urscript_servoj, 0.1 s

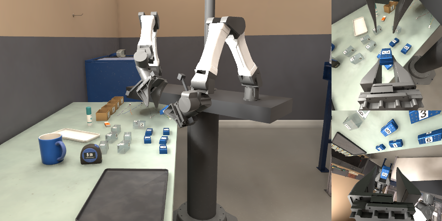R joints 37 21 119 0 65 -48, 394 4 152, 21 69 -69, -97 3 -26, 54. L joints 4 37 117 20 34 93, 401 108 143, -1 -83 -55, -100 5 -5, 29. Camera 1265 873 428, -72 -65 -24, -67 74 -2
servoj([0.6413, 0.3642, 2.0829, -0.0030, 1.1265, -0.8374]) # right
rq_move(72) # right
servoj([0.0757, 0.6540, 2.0390, 0.3576, 0.5879, 1.6153]) # left
rq_move(156) # left

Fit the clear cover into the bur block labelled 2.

servoj([0.5663, 0.3579, 2.0706, 0.2059, 1.1316, -1.0671]) # right
servoj([0.1251, 0.6542, 2.0974, 0.1610, 0.5883, 1.7798]) # left
rq_move(190) # left
